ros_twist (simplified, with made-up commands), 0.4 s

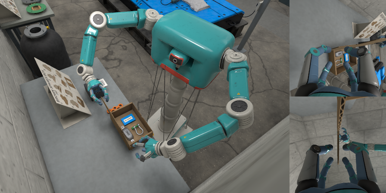R 566 -146 1137, 24 96 -17, -54 28 79, 38, tips 0 -25 123, 26 0 123, 0 26 123, -26 0 123. L 616 162 1095, 22 -68 -70, 44 -57 69, 48, tips 0 31 123, 30 0 123, 0 -31 123, -31 0 123. Base. Camera 874 370 1953, -47 -37 -80, -66 75 5

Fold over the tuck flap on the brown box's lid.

right_twist: {linear: {x: 0.000, y: 0.000, z: 0.000}, angular: {x: 0.00, y: 0.00, z: 0.00}}
right_gripper: {position: 0.022}
right_thumb: {thumb_x: 0.000, thumb_y: 0.011, thumb_z: 0.000}
right_index: {index_x: -0.008, index_y: 0.000, index_z: 0.000}
right_middle: {middle_x: 0.000, middle_y: -0.012, middle_z: 0.000}
right_ring: {ring_x: 0.012, ring_y: 0.000, ring_z: 0.000}
left_twist: {linear: {x: 0.000, y: 0.000, z: 0.000}, angular: {x: 0.00, y: 0.00, z: 0.00}}
left_gripper: {position: 0.047}
left_thumb: {thumb_x: 0.000, thumb_y: 0.000, thumb_z: 0.000}
left_index: {index_x: 0.000, index_y: 0.000, index_z: 0.000}
left_middle: {middle_x: 0.000, middle_y: 0.000, middle_z: 0.000}
left_ring: {ring_x: 0.000, ring_y: 0.000, ring_z: 0.000}
cmd_vel: {linear: {x: 0.000, y: 0.000}, angular: {z: 0.000}}
